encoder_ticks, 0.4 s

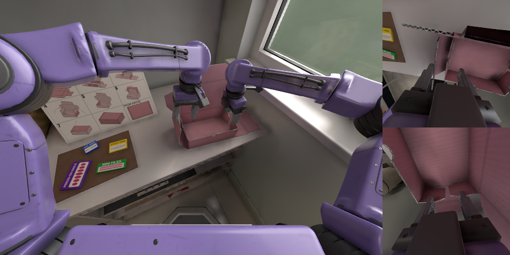R joints 122 36 63 95 -40 -104 -22, 526 -180 81, 5 -14 -99, 96 29 0, 62. L joints 140 5 51 85 -7 -99 101, 469 26 138, -5 16 -99, 28 -95 -17, 60. Torso joints 590. Base. Head 0 52. Camera 124 0 500, 62 0 -78, 0 -100 0
3431,2457,2765,3134,1594,865,1801,62,3637,2100,2634,3013,1966,918,3196,60,590,0,0,2048,2048,2635

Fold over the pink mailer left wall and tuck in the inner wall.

3418,2463,2761,3141,1579,881,1798,63,3693,2373,2609,3268,1805,1125,3112,60,589,0,0,2048,2048,2635
